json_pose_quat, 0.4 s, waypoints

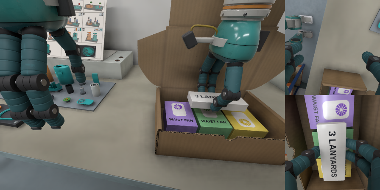R 418 -151 99, 0 0 -100, 99 -11 0, 36, tips 0 -26 145, 12 27 146, -12 27 146. L 363 121 150, 1 0 -100, 100 6 1, 102, tips 0 60 145, 12 -58 147, -12 -59 147. Base. Head 0 33. Camera 197 0 251, 84 0 -55, 0 -100 0
{"right": {"position": [0.418, -0.151, 0.099], "rotation": [0.002, -0.745, -0.667, 0.000], "gripper": 0.036, "thumb": [0.000, -0.026, 0.145], "index": [0.012, 0.027, 0.146], "middle": [-0.012, 0.027, 0.146]}, "left": {"position": [0.363, 0.121, 0.150], "rotation": [0.003, 0.685, 0.729, 0.004], "gripper": 0.102, "thumb": [0.000, 0.060, 0.145], "index": [0.012, -0.058, 0.147], "middle": [-0.012, -0.059, 0.147]}, "base": [0.000, 0.000, 0.000], "head": [0.000, 0.579]}

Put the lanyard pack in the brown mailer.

{"right": {"position": [0.418, -0.152, 0.068], "gripper": 0.022, "thumb": [0.000, -0.011, 0.140], "index": [0.012, 0.014, 0.143], "middle": [-0.012, 0.015, 0.143]}, "left": {"position": [0.363, 0.121, 0.149], "thumb": [0.000, 0.061, 0.145], "index": [0.012, -0.059, 0.147]}}
